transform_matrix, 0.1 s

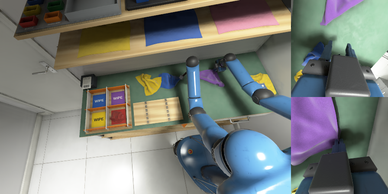R 706 -108 23, 26 0 -97, 97 0 26, 3. L 605 131 130, 6 -23 -97, -97 -25 0, 45. Base. Camera 112 444 1044, 39 6 -92, -11 -99 -11
right matrix: 0.002 0.965 0.261 0.706 1.000 -0.002 -0.001 -0.108 0.000 0.261 -0.965 0.023; gripper: 0.003
left matrix: 0.243 -0.968 0.062 0.605 -0.940 -0.251 -0.229 0.131 0.238 -0.002 -0.971 0.130; gripper: 0.045
base: 0.000 0.000 0.000

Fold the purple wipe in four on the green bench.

right matrix: 0.001 0.965 0.262 0.703 1.000 0.000 -0.001 -0.107 -0.001 0.262 -0.965 0.026; gripper: 0.000
left matrix: 0.243 -0.968 0.061 0.605 -0.941 -0.251 -0.229 0.132 0.237 -0.002 -0.971 0.129
